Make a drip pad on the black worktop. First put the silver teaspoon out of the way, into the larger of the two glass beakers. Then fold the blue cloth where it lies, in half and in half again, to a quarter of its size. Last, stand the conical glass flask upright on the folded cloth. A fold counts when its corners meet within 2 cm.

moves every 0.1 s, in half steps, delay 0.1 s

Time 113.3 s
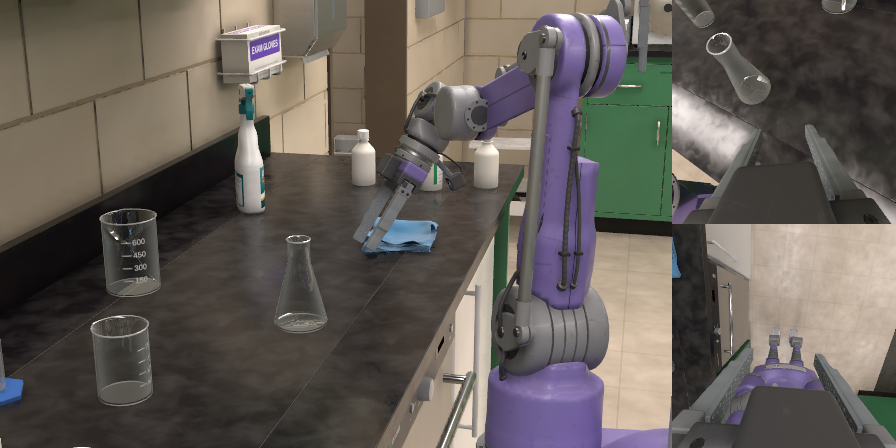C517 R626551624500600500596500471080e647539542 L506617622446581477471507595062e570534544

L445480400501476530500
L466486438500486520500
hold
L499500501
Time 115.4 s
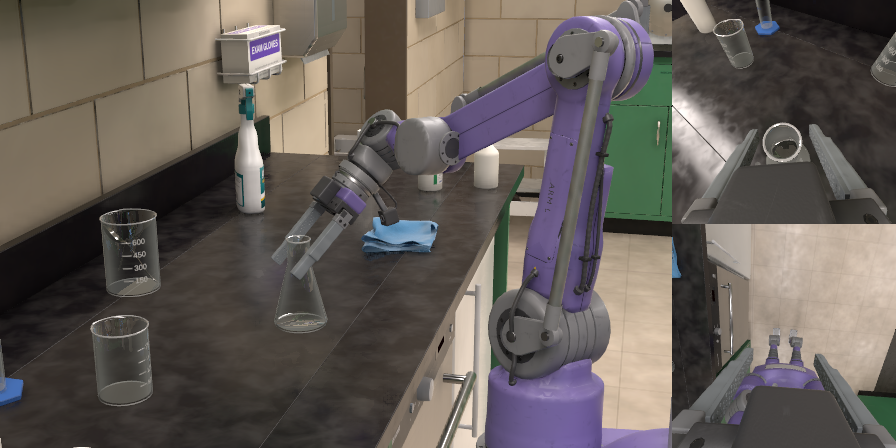C517 R626551624500600500596500471080e647539542 L478618596436570470458500591066e575535539

L500500500500500500460
L501500501500500500460
L500500500500500500460
L500500500500500500490
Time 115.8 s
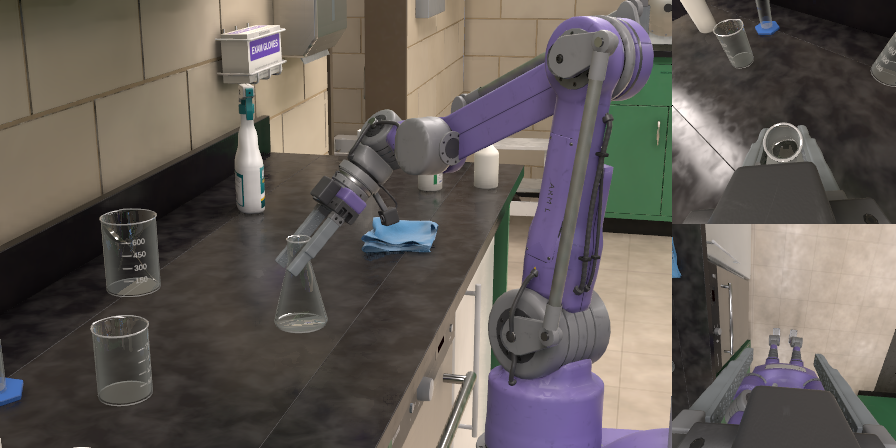C517 R626551624500600500596500471080e647539542 L478618596436570470458500591035e575535539

L500490500500500500490
L500470500500500500490
L504452507
L510438521500502500500
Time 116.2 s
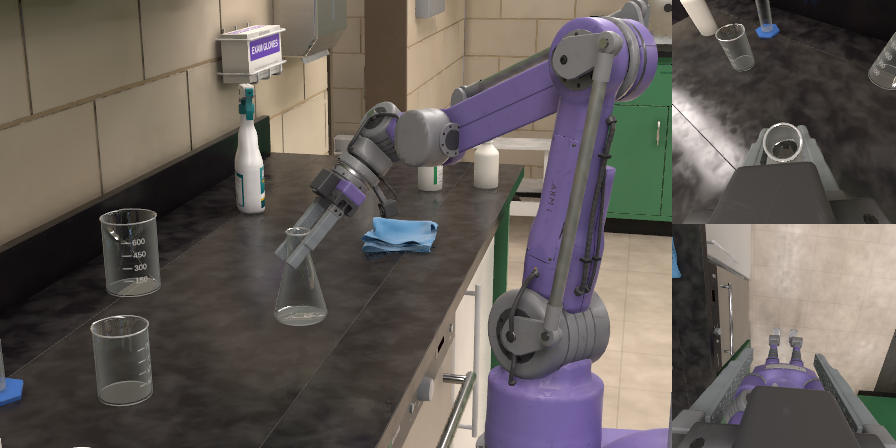C517 R626551624500600500596500471080e647539542 L478612597436571470458500591035e577535537

L520444551501510499500
L534468585500518497500
L544490609500522497500
L547498617500524497500
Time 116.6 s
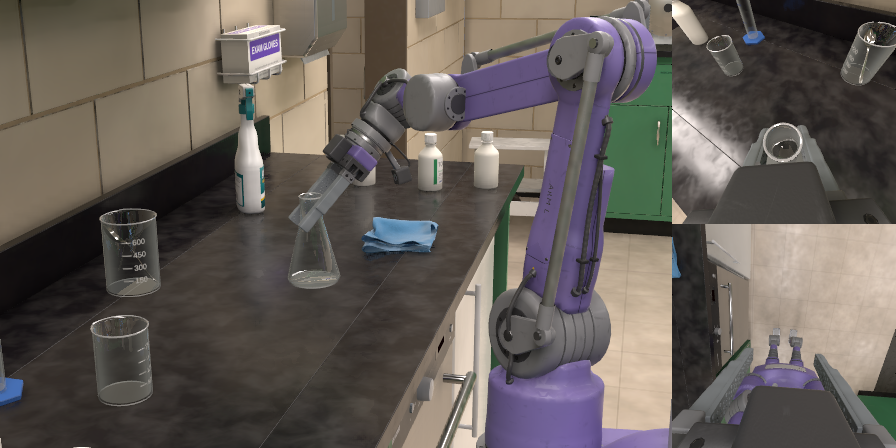C517 R626551624500600500596500471080e647539542 L485604614434572478468501595035e574535539

L550500617501524499500
L550502617503524497500
L548502616503524497500
L548500616501524499500
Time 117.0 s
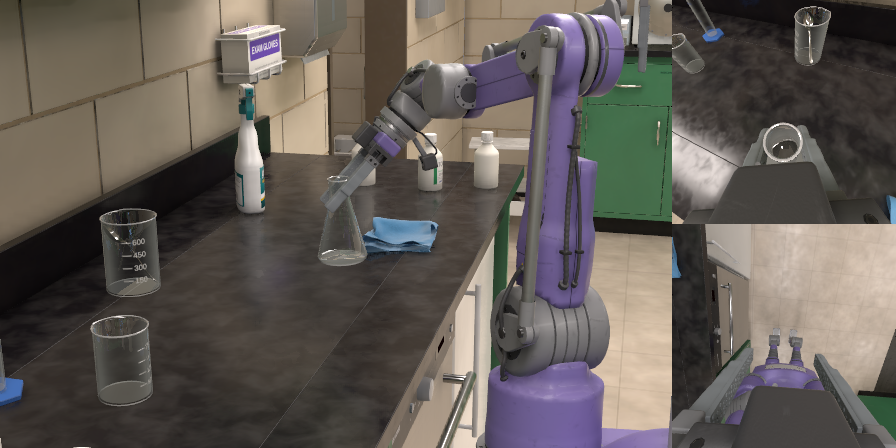C517 R626551624500600500596500471080e647539542 L496604639432573490486500599035e568535549

L548500616500524500500
L548500616500524500500
L548500616500524500500
L548500616501524501500
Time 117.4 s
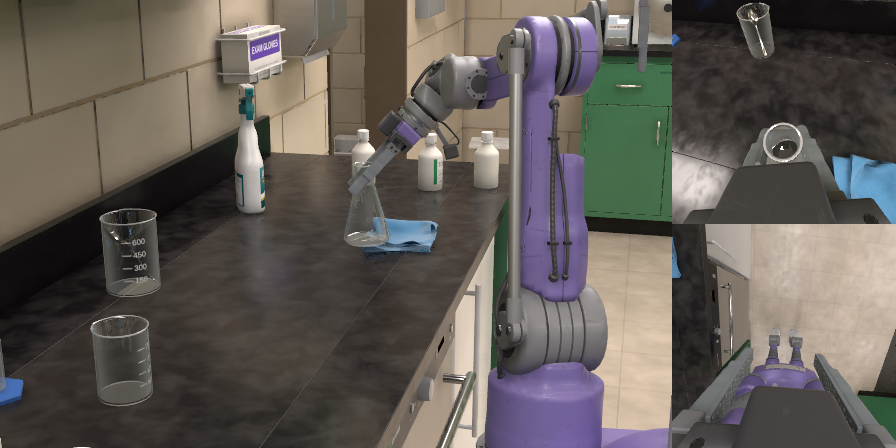C517 R626551624500600500596500471080e647539542 L505604662432573501501500600035e566536559

L548500616501522501500
L548500616501522501500
L548500616503524503500
L550498617501524504500
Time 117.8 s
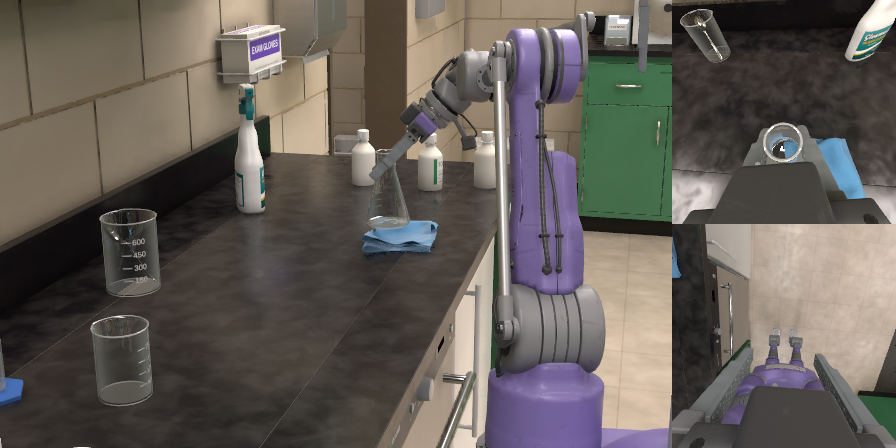C517 R626551624500600500596500471080e647539542 L516604688432572513518500598035e566542575

L538498589500518503500
L518500541501510501500
hold
L499498496
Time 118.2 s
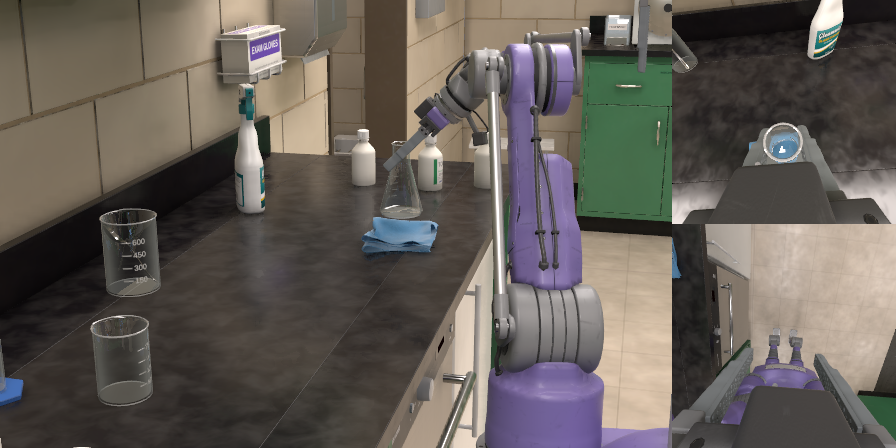C517 R626552624500600500596500471080e647539542 L522604703432571521529500596035e567548587

hold
hold
L499514501
L499526499
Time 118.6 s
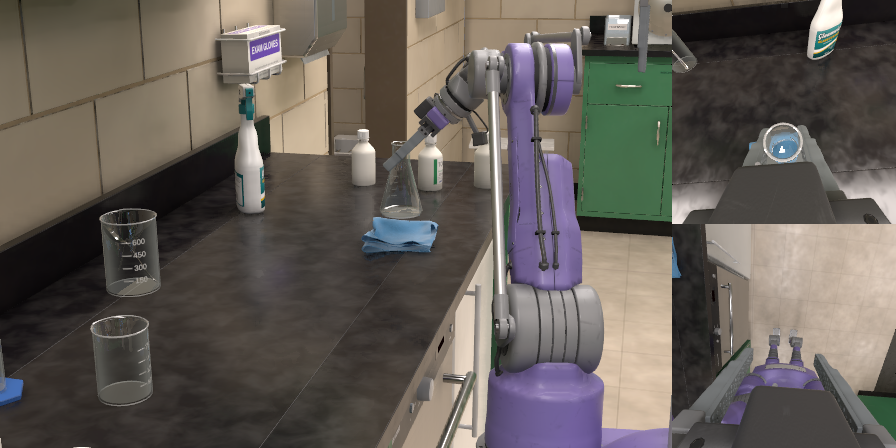C517 R626551624500600500596500471080e647539542 L522605703432571521529500596035e567548586

L499532499
L500532500
L501530501
L503524500
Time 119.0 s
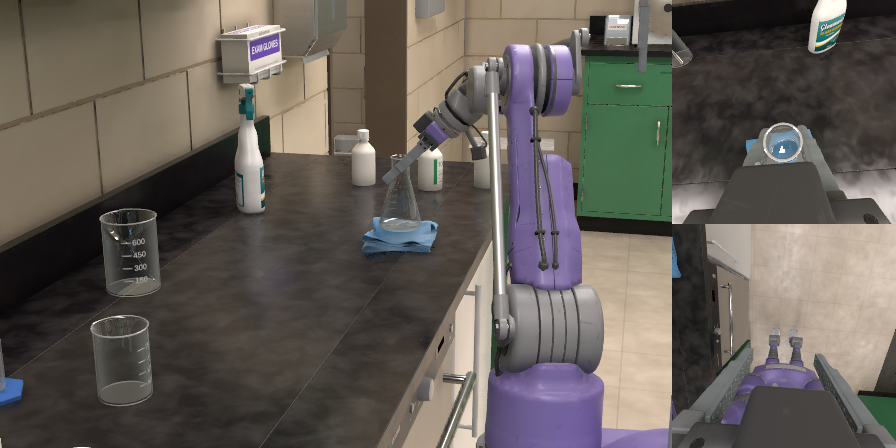C517 R626551624500600500596500471080e647539542 L522612703432570521529500596035e567548587

L501522499
L499520499
L500512500
L500504500
